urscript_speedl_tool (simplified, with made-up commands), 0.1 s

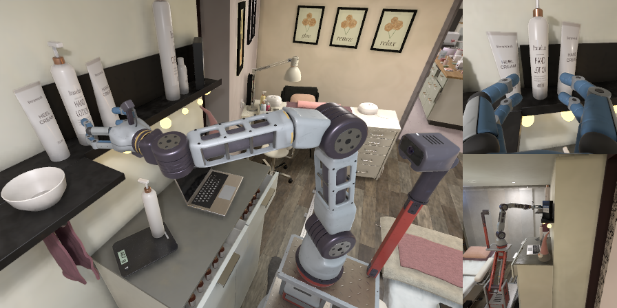R -325 290 559, -83 0 56, 56 0 83, 64, tips 19 -40 146, 18 40 146, -18 40 146, -18 -40 146. Base. Camera 1989, 1 57 82, 100 -1 0

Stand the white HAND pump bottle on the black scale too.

speedl(in_tool([-0.008, 0.005, 0.111, 0.00, 0.00, 0.00]), a=5)
rq_move(125)
set_thumb([0.000, 0.000, 0.000])
set_index([0.000, 0.000, 0.000])
set_middle([0.000, 0.000, 0.000])
set_ring([0.000, 0.000, 0.000])
set_base([0.000, 0.000, 0.00])
